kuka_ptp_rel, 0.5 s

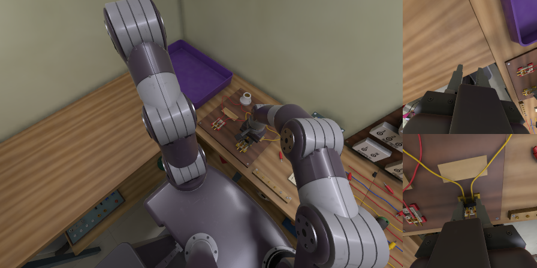R joints -45 41 32 67 -1 40 46, 391 145 35, 1 0 -100, 1 -100 0, 29. L joints 70 16 18 106 0 40 -21, 185 532 167, 0 0 -100, 76 -65 0, 34. Torso joints 700. Base. Camera -13 49 744, 34 34 -88, 71 -70 0

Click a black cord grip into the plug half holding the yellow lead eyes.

R: PTP_REL {A1 0.05, A2 0.72, A3 0.05, A4 -0.38, A5 0.00, A6 -0.40, A7 -0.04}
R: GRIP(0.0)
